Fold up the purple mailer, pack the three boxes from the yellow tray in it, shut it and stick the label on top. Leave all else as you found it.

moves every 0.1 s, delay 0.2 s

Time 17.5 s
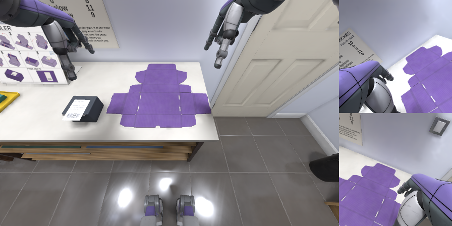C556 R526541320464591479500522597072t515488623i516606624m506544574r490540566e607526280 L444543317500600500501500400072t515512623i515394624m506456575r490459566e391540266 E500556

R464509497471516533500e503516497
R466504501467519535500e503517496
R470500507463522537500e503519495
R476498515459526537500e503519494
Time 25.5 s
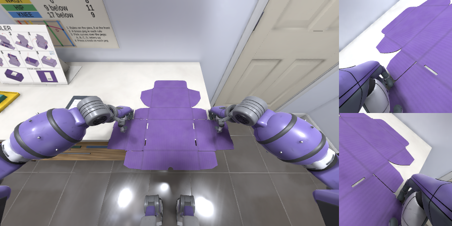C556 R556623314503599483482517597026t516519606i516576607m506544574r490540566e611575243 L452623313497599484484484403026t517482606i516425608m506456574r490460566e393569246 E500556

R498471506499499499500t499493506i498508507 L507477494500507500500
R494466520498497499500t499493506i499507506 L515479488503516500500
R490470535495496499500i499504504 L524491481505525500500i500500499
R486474548494495499500 L529499477505530500500
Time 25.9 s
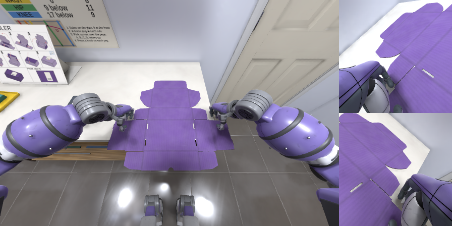C556 R555614317504598482480518596035t515513611i515583613m506544574r490540566e610574249 L455617310496599486473485405026t517482606i516425608m506456574r490460566e392567247 E500556

R484477553493494498500i500499500 L530501477505531500500
R483477556493493498500 L530501477506531500500
R483478555494493498500 L529501477506531499500
R484482555495494498500 L529501477506530499500
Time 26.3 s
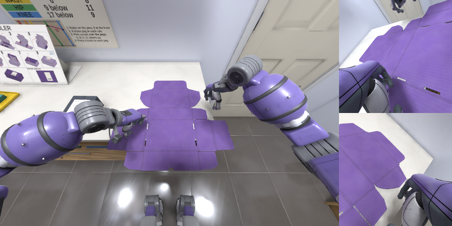C556 R549604338508596473473529592037t515511613i515583614m506544574r490540566e595572272 L468616301491600497435492425026t517482606i516425607m506456574r490460566e392567246 E500556

R486488556496496498500 L529501477506530499500
R489498554498497499500 L527501478505529500500
R492506552 L525501479505527500500
R496509538 L523503481504525500500
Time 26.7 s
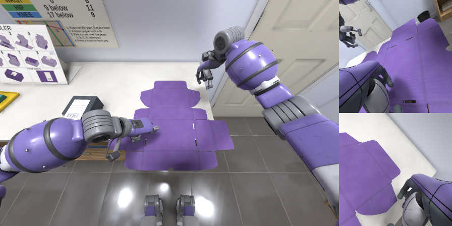C556 R542598360512593466467536587037t515511613i515582614m506544574r490540566e577561291 L479617292493599509409497458026t517482606i516425607m506456574r490460566e393569247 E500556

R499505518 L521506483504523499500e508504511
L515511488503516500500e506504507
L508516494501508500500
L502516498
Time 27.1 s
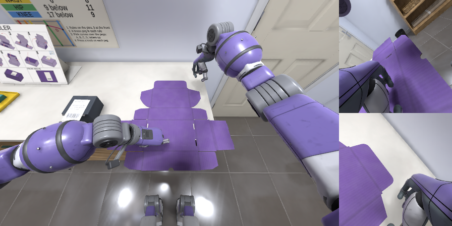C556 R541600370513593467467536587037t515511613i515582614m506544574r490540566e568555296 L488619286497598517401499489026t517482606i516425607m506456574r490460566e396571251 E500556

L500514500
L499508500
L499505500i500499501
hold
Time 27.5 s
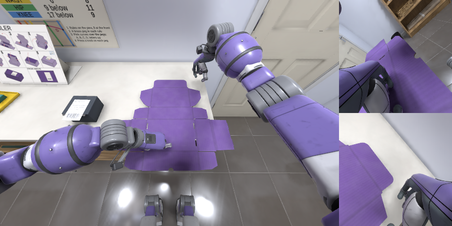C556 R541600370513594467467535588037t515511613i515582614m506544574r490540566e569556296 L489625286497599517400499491026t517482606i516425607m506456574r490460566e397572250 E500556

hold
R500502500
R500512500
R500522500 Li500499501
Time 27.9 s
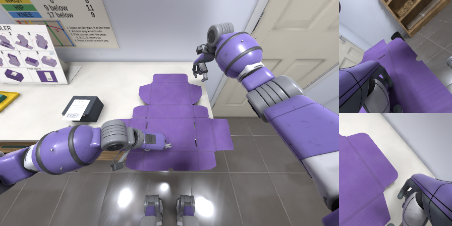C556 R541601370513594467467535588037t515511613i515582614m506544574r490540566e569556296 L489625286497599517400499491026t517482606i516425607m506456574r490460566e397573250 E500556

R500528499
R500526499
R500519495 Li499499502
R500509492
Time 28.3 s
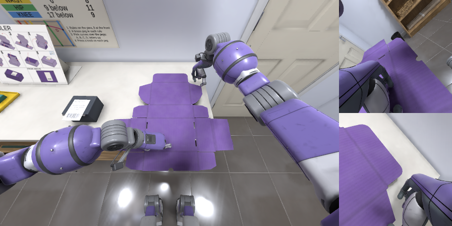C556 R541612369513594467467535588037t515511613i515582614m506544574r490540566e567560294 L489625286497599517400499491026t517482606i517425607m506456574r490460566e397573250 E500556

R500503488
R500501487
R500502486
R500501486
